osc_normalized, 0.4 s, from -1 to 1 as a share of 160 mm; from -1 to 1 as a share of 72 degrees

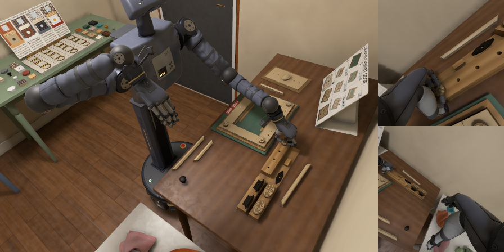R 401 -300 451, 0 0 -100, 100 0 0, 96, tips 15 -12 123, 21 106 124, 4 106 125, -13 107 122, -28 104 102. L 701 142 27, 0 0 -100, -100 0 0, 14, tips 17 -26 106, 17 -67 107, 6 -44 68, -10 -40 60, -21 -40 54. Base. Camera 919 -704 1052, -49 49 -72, 78 61 -11

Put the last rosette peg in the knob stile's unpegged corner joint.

[0.000, 0.000, 0.000, 0.000, 0.000, 0.000, -1.00, 0.000, 0.000, 0.000, 0.000, 0.000, 0.000, 0.000, 0.000, 0.000, 0.000, 0.000, 0.000, 0.000, 0.000, 0.000, -0.001, -0.001, 0.089, 0.000, 0.000, 0.000, 1.00, 0.000, 0.000, 0.000, 0.000, 0.000, 0.000, 0.000, 0.000, -0.020, 0.000, -0.005, -0.008, -0.003, -0.008, -0.014, 0.000, 0.000, 0.000]
